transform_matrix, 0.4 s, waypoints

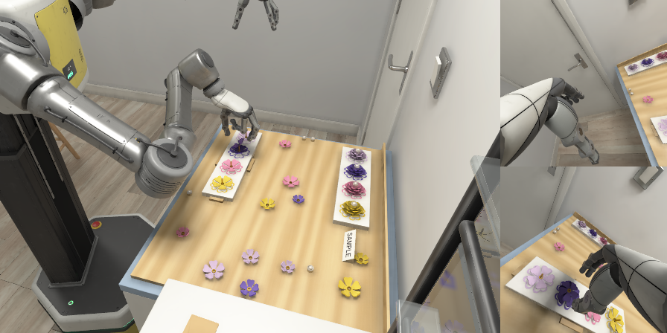R 575 -65 100, 1 0 -100, 92 -38 1, 55, tips 13 15 134, 26 86 135, 7 86 136, -11 43 71. L 643 190 335, 0 0 -100, -100 0 0, 104, tips 9 10 133, 25 -112 135, 6 -113 135, -11 -113 131. Base. Camera 524 -952 702, 8 77 -64, 100 -9 1
right matrix: 0.381 0.924 0.010 0.575 0.924 -0.381 -0.003 -0.065 0.001 0.011 -1.000 0.100; gripper: 0.055; thumb: 0.013 0.015 0.134; index: 0.026 0.086 0.135; middle: 0.007 0.086 0.136; ring: -0.011 0.043 0.071
left matrix: 0.000 -1.000 -0.002 0.643 -1.000 0.000 0.000 0.190 0.000 0.002 -1.000 0.335; gripper: 0.104; thumb: 0.009 0.010 0.133; index: 0.025 -0.112 0.135; middle: 0.006 -0.113 0.135; ring: -0.011 -0.113 0.131
base: 0.000 0.000 0.000

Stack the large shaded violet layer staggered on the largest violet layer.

right matrix: 0.381 0.924 0.010 0.575 0.925 -0.381 -0.005 -0.064 -0.001 0.011 -1.000 0.100; gripper: 0.059; thumb: 0.011 0.005 0.135; index: 0.022 0.099 0.137; middle: 0.006 0.065 0.121
left matrix: 0.000 -1.000 -0.002 0.643 -1.000 0.000 0.001 0.191 -0.001 0.002 -1.000 0.335
